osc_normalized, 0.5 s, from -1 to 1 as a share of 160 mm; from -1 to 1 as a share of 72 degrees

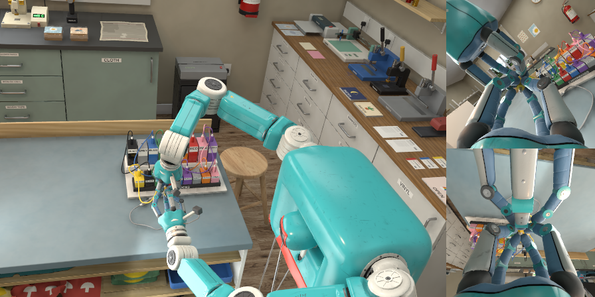R 429 -311 231, 2 -34 -94, 77 -59 24, 8, tips 0 -14 122, 14 0 122, 0 7 119, -8 0 119. L 427 -282 217, 8 -96 25, -100 -8 0, 17, tips 0 10 123, 11 0 123, 0 -20 123, -12 0 123. Base. Camera 623 744 1123, -27 -78 -56, -96 24 12

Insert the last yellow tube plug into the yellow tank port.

[0.000, 0.000, 0.000, 0.000, 0.000, 0.000, 0.66, 0.000, -0.090, 0.038, 0.117, 0.000, 0.055, 0.000, 0.122, 0.052, -0.122, 0.000, 0.055, 0.000, 0.000, 0.000, 0.000, 0.000, 0.000, 1.00, 0.000, -0.019, -0.014, -0.027, 0.000, -0.027, 0.000, 0.019, -0.009, 0.030, 0.000, -0.018, 0.000, 0.000, 0.000]
